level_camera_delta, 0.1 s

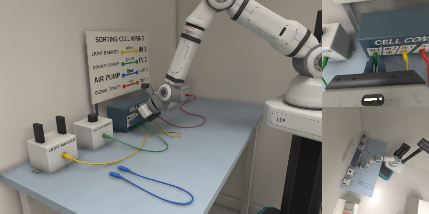R -114 357 976, -66 65 38, 50 0 87, 11. Base. Camera 406, 0 29 96, 100 1 0

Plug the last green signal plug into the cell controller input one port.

R488501508500500501489 B500500500
